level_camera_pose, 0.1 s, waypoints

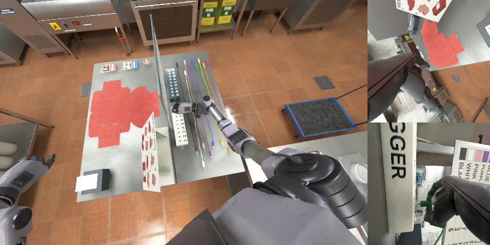R -69 772 422, -72 40 57, -69 -40 -60, 1, tips 14 35 108, 22 56 109, 5 45 62, -12 43 56, -28 41 51. L -573 490 19, -77 49 40, -59 -33 -74, 71, tips 15 12 123, 26 -104 124, 5 -44 74, -11 -40 66, -27 -37 59. Base. Head -34 69. Camera 843, 0 93 36, 100 0 0
R483693355428540557431460440001t500500500i500500500m500500500r500500500l500500500 L357623255423549540441467426071t500500500i500500500m500500500r500500500l500500500 B500500500 E500500

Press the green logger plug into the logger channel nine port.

R483695356428541556431461440001t504515493i499486491m500501500r500501500 L357622255423550540441468426073i500499500r500501500 E503499
